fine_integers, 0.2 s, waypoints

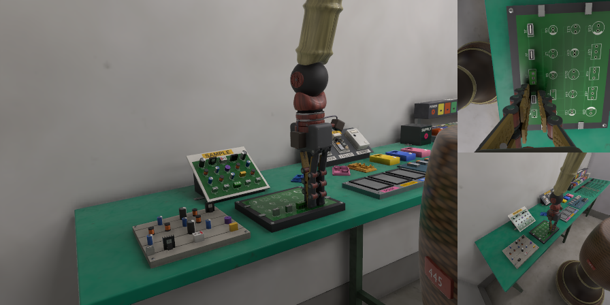R 303 -337 839, -1 0 -100, 50 -86 0, 14. Base. Camera 438 401 1111, 8 -98 -20, -100 -6 -7
30334,-33722,83929,-30300,-8170,69,1369,0,0,0

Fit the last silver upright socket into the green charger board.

30282,-33748,84897,-30311,-8114,94,1370,70,-16,1
